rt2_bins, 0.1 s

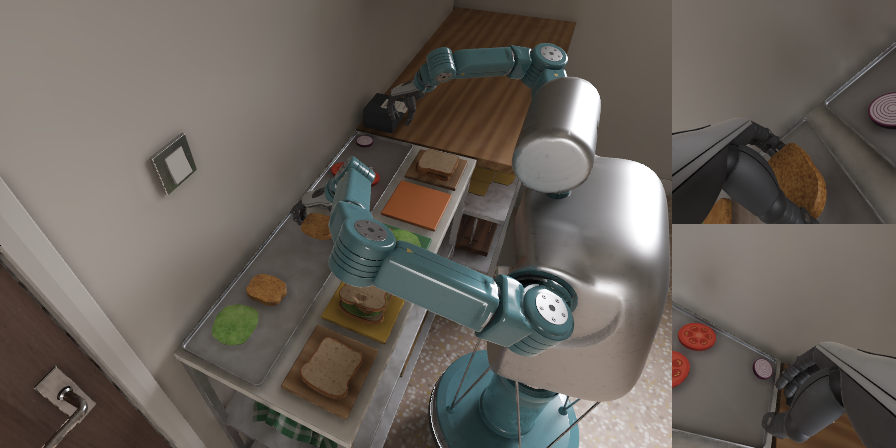R 557 -385 143, 0 0 -100, 94 -33 0, 33, tips 15 23 124, 21 71 125, 4 71 125. L 618 39 61, 0 0 -100, -100 -9 0, 89, tips 15 6 124, 21 -97 125, 4 -99 125. Base. Camera 199 718 864, 34 -62 -71, -90 -44 -4

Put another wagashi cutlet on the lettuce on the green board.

0 129 132 126 128 129 123 164 128 127 128 128 129 128 128 129 128 123 127 128 128 128 128 58 128 128 128 128 128 128 128 128 128 128 128 128
